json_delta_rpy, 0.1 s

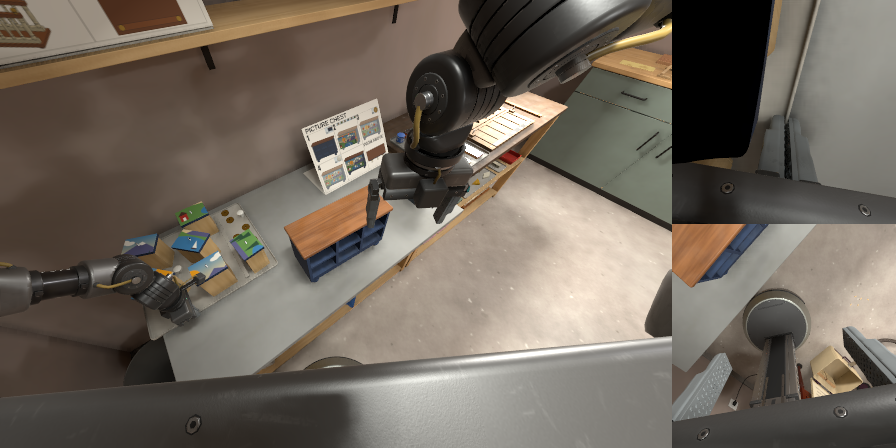R 359 -144 478, 0 0 -100, 0 -100 0, 110. L 370 434 16, 0 0 -100, -85 -53 -1, 3. Base. Camera 124 -5 795, 59 -5 -81, -8 -100 0

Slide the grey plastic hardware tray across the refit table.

{"left": {"position": {"x": -6.4, "y": -4.1, "z": 0.5}, "grip": 0.00}}
